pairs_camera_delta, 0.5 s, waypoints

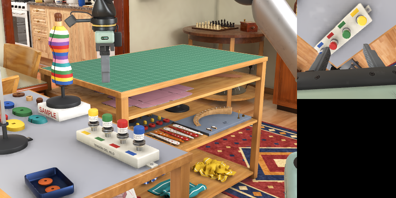R -116 -66 1118, 0 96 29, -12 -29 95, 70. Base. Camera 465, 0 -96 -29

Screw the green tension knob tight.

position x=-1 y=-4 z=-1 rotation rx=+0.0 ry=+0.0 rz=-0.1 | base forward=+0 left=+0 turn_left=+0.0
